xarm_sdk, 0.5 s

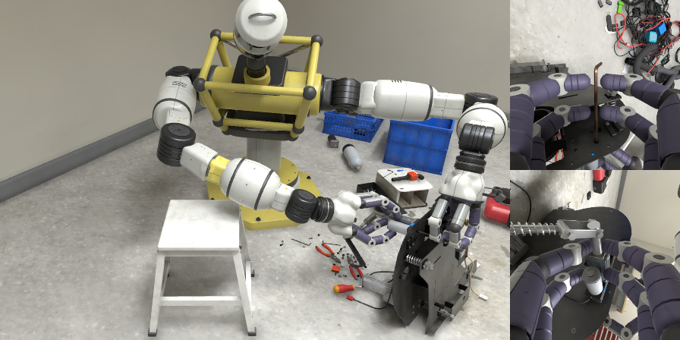R 600 532 347, -36 88 -29, -34 17 93, 12, tips 29 -15 234, 29 23 235, -29 28 234, -29 -31 234. L 743 699 376, 41 -11 -90, 72 -57 40, 14, tips 30 20 211, 29 -20 210, -29 -20 210, -29 20 210. Camera 1892 290 1221, -86 -15 -49, -18 98 2
right.set_servo_cartesian([600.0, 532.4, 346.9, 107.6, 13.6, -153.3])
right.set_gripper_position(50)
right.move_thumb(29.4, -14.8, 233.6)
right.move_index(29.5, 22.8, 234.6)
right.move_middle(-29.5, 27.9, 233.9)
right.move_ring(-29.5, -31.4, 233.9)
left.set_servo_cartesian([743.1, 699.1, 376.2, 156.4, -9.1, 55.5])
left.set_gripper_position(60)
left.move_thumb(29.7, 20.1, 210.9)
left.move_index(29.5, -19.7, 210.1)
left.move_middle(-29.5, -20.1, 210.4)
left.move_ring(-29.5, 20.4, 210.2)

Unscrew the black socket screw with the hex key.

right.set_servo_cartesian([600.7, 531.9, 346.9, 108.5, 13.3, -152.8])
right.set_gripper_position(1)
right.move_thumb(29.7, 7.4, 223.5)
right.move_index(29.5, -22.1, 208.6)
right.move_middle(-29.5, -6.2, 220.7)
right.move_ring(-30.5, 6.7, 217.9)
left.set_servo_cartesian([746.5, 696.8, 382.4, 119.2, -9.0, 55.8])
left.move_index(29.5, -19.6, 209.5)
left.move_middle(-29.5, -20.4, 209.7)
left.move_ring(-29.5, 20.3, 210.3)
